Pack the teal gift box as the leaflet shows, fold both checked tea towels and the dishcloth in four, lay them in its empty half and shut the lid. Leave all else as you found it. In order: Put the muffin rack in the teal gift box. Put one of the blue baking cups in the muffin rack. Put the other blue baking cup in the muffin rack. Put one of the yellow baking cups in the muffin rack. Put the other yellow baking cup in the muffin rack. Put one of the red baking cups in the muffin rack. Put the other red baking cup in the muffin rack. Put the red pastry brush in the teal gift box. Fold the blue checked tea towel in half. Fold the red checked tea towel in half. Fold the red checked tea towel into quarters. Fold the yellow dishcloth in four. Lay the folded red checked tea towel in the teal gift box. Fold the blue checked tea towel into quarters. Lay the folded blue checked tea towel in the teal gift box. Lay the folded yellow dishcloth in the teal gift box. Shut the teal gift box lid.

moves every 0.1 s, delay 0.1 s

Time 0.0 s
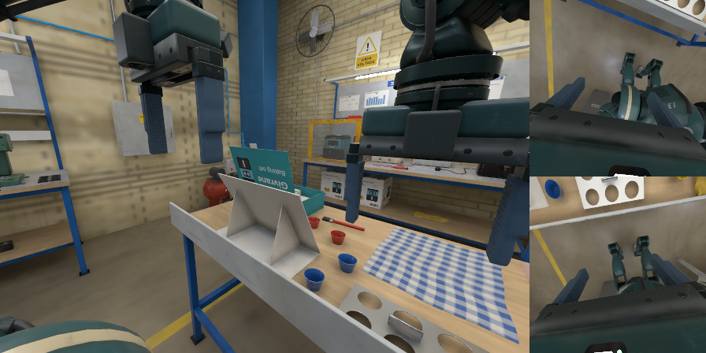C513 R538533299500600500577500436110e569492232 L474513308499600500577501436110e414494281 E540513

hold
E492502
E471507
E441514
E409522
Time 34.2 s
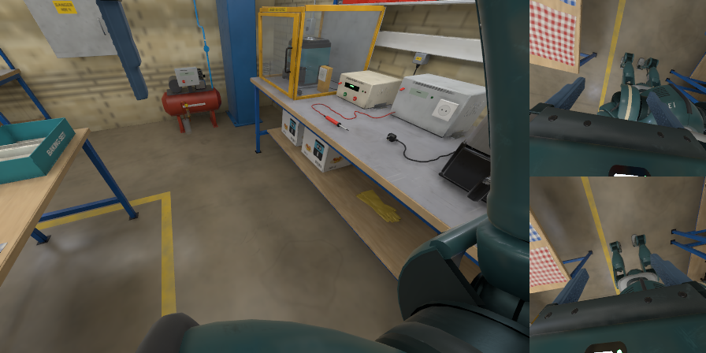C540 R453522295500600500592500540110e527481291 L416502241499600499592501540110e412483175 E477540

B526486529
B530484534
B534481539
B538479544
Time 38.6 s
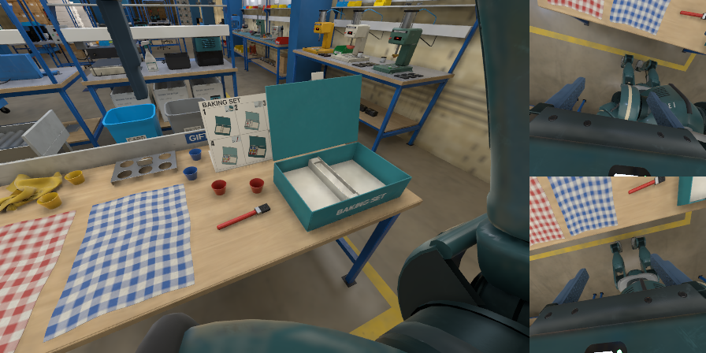C540 R453522295500600500592500540110e527481292 L416502241499600499592501540110e413483176 E477540

hold
L499500500500499500500
L496501499500497500500
L492503498501494499500
L487506496501490499500e491508494
L482508495502485499500e487511493
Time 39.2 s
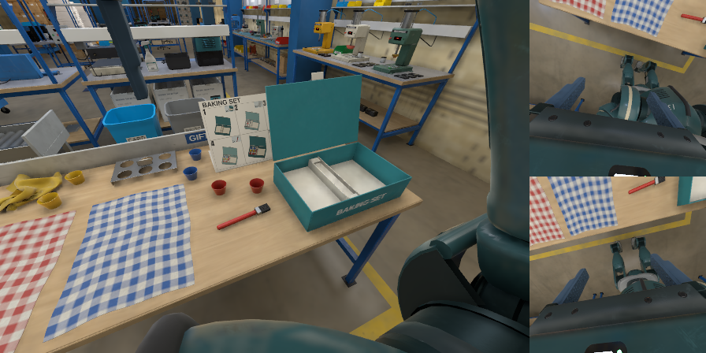C540 R453522295500600500592500540110e527481292 L414503241500600500590500544110e412483175 E477540

L477510494502481498500e486514491
L474514493501479497500e484517491
L472518492501476496500e482520490
L469522493501473496500e480523490
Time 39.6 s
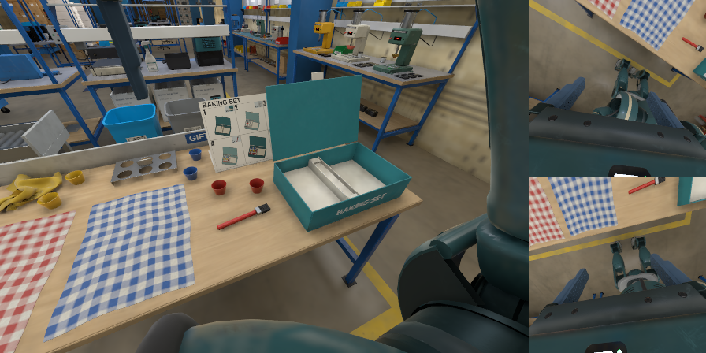C540 R453522295500600500592500540110e527481292 L405507238503600503575496567110e406489171 E477540

L468526494500471495500e478526491
L468531495499469495500e476529493
L469536497498468495500e476532495
L472540499496467494500e475535498
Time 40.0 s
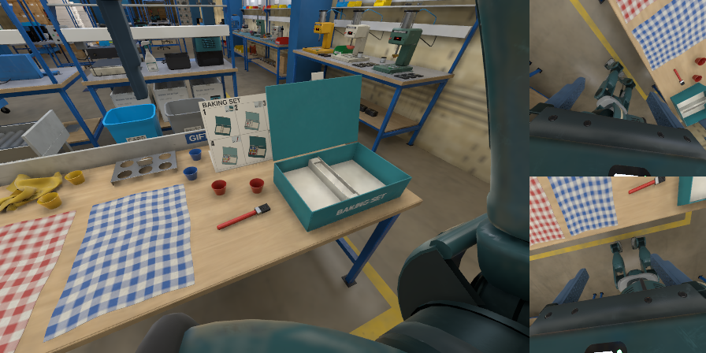C540 R453522295500600500592500540110e527481292 L389521235509599506533492594110e394505167 E477540

L475544503495467494500e475537501
L479546507494468495500e475538505
L483548511494469496500e476539509
L488549515493469496500e478539511
